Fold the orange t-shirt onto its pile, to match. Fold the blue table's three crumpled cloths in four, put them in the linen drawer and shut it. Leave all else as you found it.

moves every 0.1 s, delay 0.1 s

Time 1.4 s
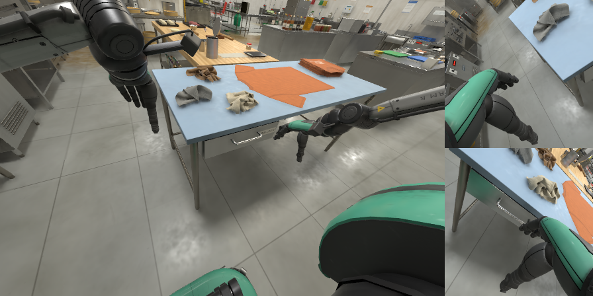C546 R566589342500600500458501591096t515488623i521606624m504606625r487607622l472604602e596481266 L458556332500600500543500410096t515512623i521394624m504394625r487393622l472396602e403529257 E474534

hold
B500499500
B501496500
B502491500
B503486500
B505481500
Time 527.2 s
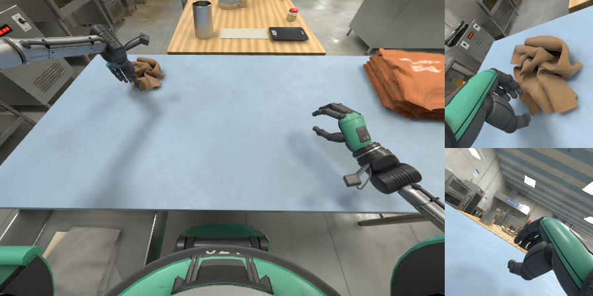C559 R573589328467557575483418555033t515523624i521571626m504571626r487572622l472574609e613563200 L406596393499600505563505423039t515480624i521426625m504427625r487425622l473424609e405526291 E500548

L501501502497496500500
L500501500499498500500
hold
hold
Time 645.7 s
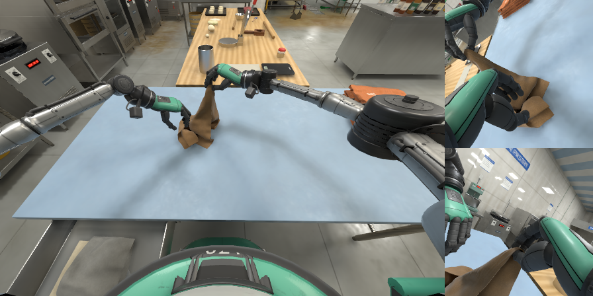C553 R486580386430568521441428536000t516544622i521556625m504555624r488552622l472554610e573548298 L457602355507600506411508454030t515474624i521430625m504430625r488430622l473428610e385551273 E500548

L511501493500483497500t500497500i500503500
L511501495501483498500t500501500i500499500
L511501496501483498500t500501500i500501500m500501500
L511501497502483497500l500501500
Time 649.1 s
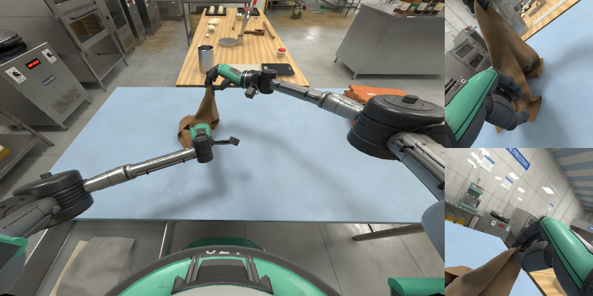C553 R486580386430568521441428536000t516544622i521556625m504555624r488552622l472554610e573548298 L479623356493594534518534408025t515473624i521434625m504434625r488433622l473431610e411579277 E500548

L499507501
L499507501
L499507501
L500507501
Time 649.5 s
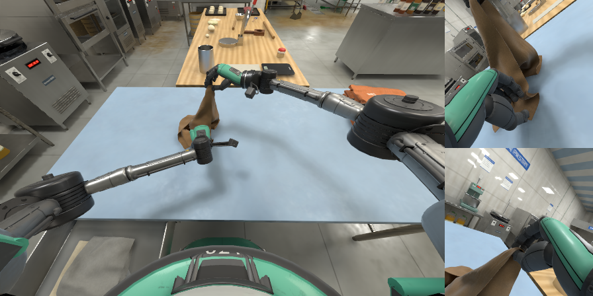C553 R486580386430568521441428536000t516544622i521556625m504555624r488552622l472554610e573548298 L479627357493594533518534408025t515473624i521434625m504434625r488433622l473431610e411580277 E500548

L500505501
L499503500
L499502500
hold
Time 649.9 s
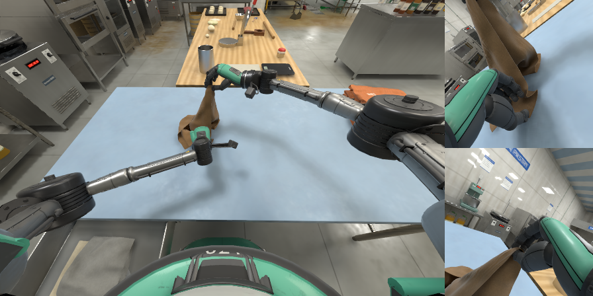C553 R486580386430568521441428536000t516544622i521556625m504555624r488552622l472554610e573548298 L479628357494594534518534408024t515472624i521434625m504434625r488433622l473431610e411580277 E500548

hold
Lt499501501
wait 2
R503501499
R505502499500501500500 L499502499
R508502498 L500502498t499503501
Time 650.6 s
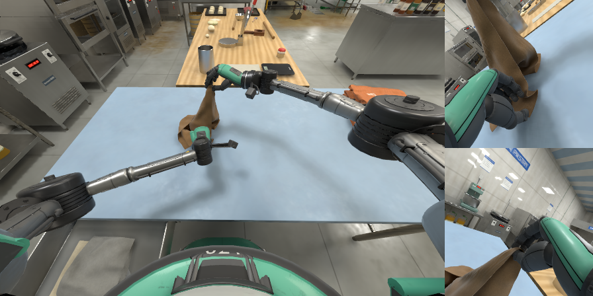C553 R487580385430568522441428536000t516544622i521556625m504555624r488552622l472554610e575548298 L479628357494594533518534408023t515471624i521434625m504434625r488433622l473431610e411580277 E500548

R510503497500502500500 L500501497500501500500m500499500
R512504496500502500500 L500501496499501500500t499505501
R514504496500503500500 L499501496499501500500t500506500l500499500
R515504495500503500500 L499501496499501500500
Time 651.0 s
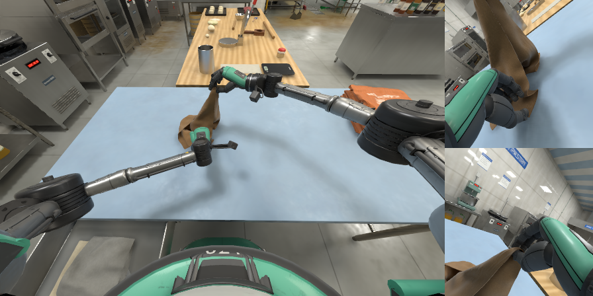C553 R492582384431568524442428538000t516544622i521556625m504555624r488552622l472554610e580549295 L479628356494594533517533407023t515471624i521434625m504433625r488433622l473431610e411580276 E500548

R516505495500503500500 L500501495500502500500t500506500i500499500r500499500
R518506494500504500500 L500501495500502500500t499506501
R519507493500504500500 L500501494499502500500t500506501m500499500
R520508492499504500500 L500502494499502500500
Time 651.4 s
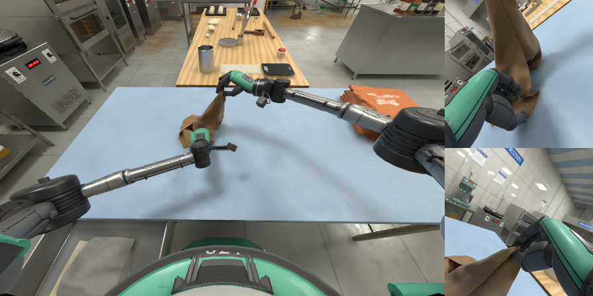C553 R498584382432568527444428541000t516544622i521556625m504555624r488552622l472554610e586550292 L479628354495594533515533407026t515473624i521433625m504433625r488432622l473430610e409580275 E500548

R520508493499504500500 L500502494499502500500t500506501i500499500r500499500l500499500
R521508492500505500500 L499502493499502500500e495497499
R522509491500505500500 L499502493499502500500t500506501m500499500
R522509491500505500500 L499502493499502500500
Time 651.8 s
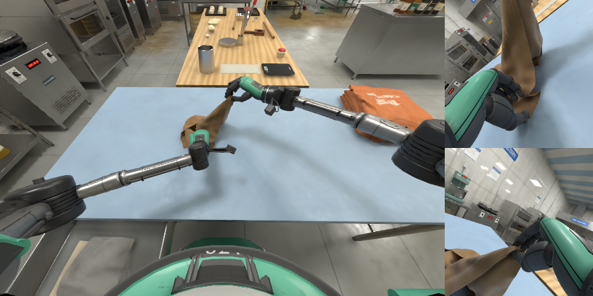C553 R508588378435569532447428545000t516544622i521556625m504555624r488552622l472554610e596553285 L479628352496595532512532406028t515474624i521432625m504432625r488431622l473429610e407579275 E500548

R522509491500505500500 L500502493499502500500t499507501l500499500
R522511490500505500500 L500502493499502501500
R522511490500505500500 L500502492499502501500i500499500m500499500r500499500
R522511490500505500500 L499502492499503500500t499507500
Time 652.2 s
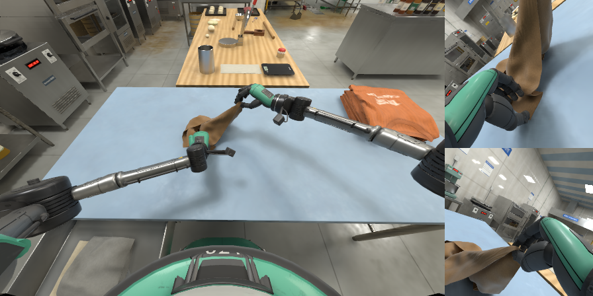C553 R518593374437569537451428549000t516544622i521556625m504555624r488552622l472554610e602556277 L479628349497595531509531405029t515475625i521432625m504431625r488431622l473429610e406579274 E500548

R522511490500505500500 L499502493l500499500
R521511490500505500500 L500502493499502500500
R521511489500506500500 L500502493499502500500t500506501i500499500r500499500
R520511489500506500500 L499502493499502500500
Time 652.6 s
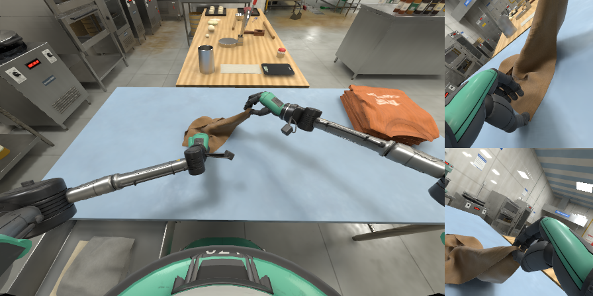C553 R527597370441568542455428553000t516544622i521556625m504555624r488552622l472554610e608560269 L479628346498595530506530405032t514478624i521431625m504430626r488430622l473428610e404578273 E500548

R520512489500505500500 L499502493499502500500m500499500
R518511489500505500500 L500502493499503500500
R517511489500505500500 L500502493l499499500
R517511490500505500500 L499503494499502500500
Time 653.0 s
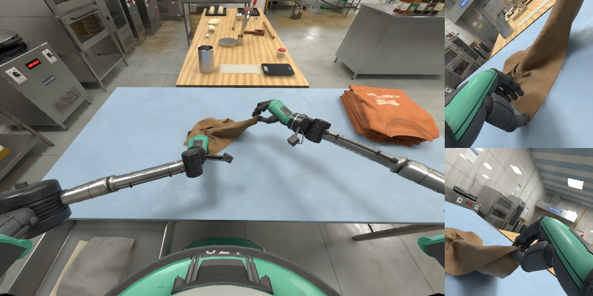C553 R535602365444569547459428556000t516544622i521556625m504555624r488552622l472554610e611563260 L479628344499596529503529404034t515478625i521430625m504430626r488429622l473428610e402578272 E500548

R516511491500504500500 L499502494i500499500r500499500
R515510491500504500500 L500502494499502500500t500505500
R513509491500504500500 L500502495
R512508492499504500500 L500502495t500504500
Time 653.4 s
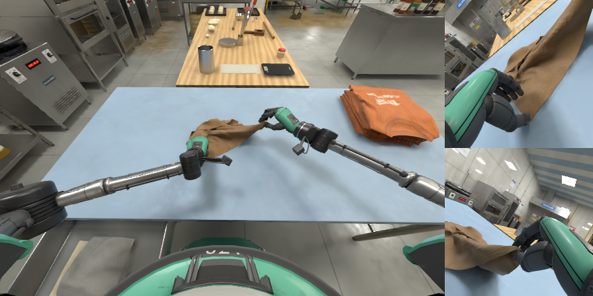C553 R541606361447569550463428559000t516544622i521556625m504555624r488552622l472554610e613566253 L479628342500596528501528404034t515478624i521429625m504430626r488428622l472427610e401577271 E500548

R511507492500503500500 L500502496500501500500m500499500l500499500
R509507493500502500500 L500502496499502500500
R508506495500502500500 L499502496
R506504496500502500500 L499502497
